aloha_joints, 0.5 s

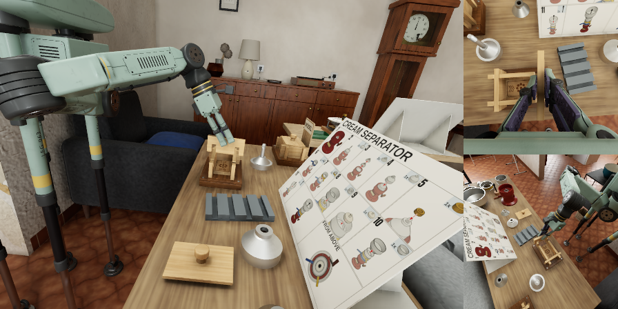R joints 81 99 -67 131 -93 84 57, 670 -87 161, 51 -4 -86, -7 -100 0, 11. Torso joints 541. Base. Camera 692 -746 368, 0 93 -37, 99 4 10
[1.416, 1.735, -1.165, 2.291, -1.632, 1.464, 1.001, 0.09, 0.541, 0.000, 0.000, 0.000]

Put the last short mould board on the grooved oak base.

[1.429, 1.695, -1.196, 2.326, -1.651, 1.431, 0.940, 0.00, 0.541, 0.000, 0.000, 0.000]
